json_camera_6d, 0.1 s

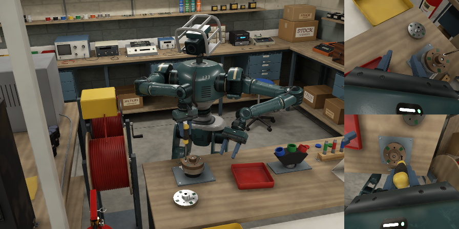R 63 86 1528, 3 91 41, -89 22 -41, 29. L 258 184 1509, -40 89 -21, -79 -23 56, 50. Base. Camera 962, -3 -91 -42
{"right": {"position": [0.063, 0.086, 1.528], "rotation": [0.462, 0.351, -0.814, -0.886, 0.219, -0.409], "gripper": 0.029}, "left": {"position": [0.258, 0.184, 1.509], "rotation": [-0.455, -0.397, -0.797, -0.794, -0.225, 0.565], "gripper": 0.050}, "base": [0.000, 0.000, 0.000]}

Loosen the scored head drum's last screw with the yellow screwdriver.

{"right": {"position": [0.062, 0.089, 1.529], "rotation": [0.468, 0.349, -0.812, -0.883, 0.223, -0.413], "gripper": 0.000}, "left": {"position": [0.258, 0.185, 1.508], "rotation": [-0.455, -0.397, -0.797, -0.794, -0.225, 0.565], "gripper": 0.050}, "base": [0.000, 0.000, 0.000]}
